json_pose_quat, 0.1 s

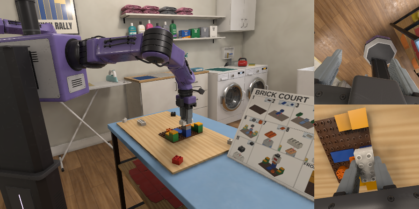R 279 -571 101, 0 0 -100, -68 -73 0, 31. L 478 292 386, 0 0 -100, 0 -100 0, 94. Camera -642 -679 444, 93 25 -27, 24 -97 -6
{"right": {"position": [0.279, -0.571, 0.101], "rotation": [0.000, -0.931, 0.366, 0.000], "gripper": 0.031}, "left": {"position": [0.478, 0.292, 0.386], "rotation": [0.000, -1.000, 0.000, 0.000], "gripper": 0.094}}

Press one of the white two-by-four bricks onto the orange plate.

{"right": {"position": [0.280, -0.571, 0.100], "rotation": [0.001, -0.931, 0.364, -0.001], "gripper": 0.000}, "left": {"position": [0.478, 0.293, 0.387]}}
